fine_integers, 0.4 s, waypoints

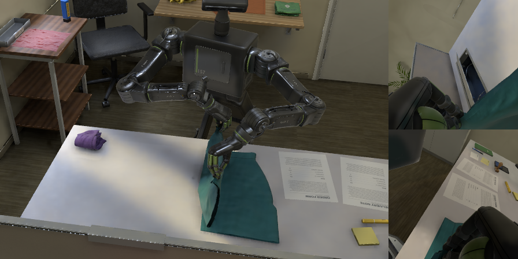R 218 108 894, -21 -5 -98, -26 96 0, 0, tips 14 37 125, 21 50 126, 4 51 126, -13 47 122, -28 49 109. L 621 251 998, 41 12 -90, -42 90 -7, 0, tips 14 -45 124, 23 -55 127, 4 -45 124, -13 -47 122, -28 -49 109. Base. Camera 1703 622 2027, -74 -32 -60, -42 91 4
21845,10831,89391,3877,-29010,382,0,1382,3672,12525,2125,5026,12564,365,5123,12602,-1278,4742,12204,-2770,4936,10926,62103,25061,99820,-6043,26278,368,0,1397,-4544,12353,2295,-5529,12710,377,-4546,12353,-1274,-4733,12167,-2788,-4896,10926,0,0,0

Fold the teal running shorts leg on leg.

21026,13541,88161,3864,-29011,374,35,2331,8937,9123,1739,2071,10878,517,3550,11685,-1270,4780,12178,-2749,4985,10908,60798,29660,97590,-6037,26287,377,0,2301,-8958,9158,1781,-2119,10945,549,-3552,11729,-1274,-4726,12167,-2778,-4893,10927,1,-12,1
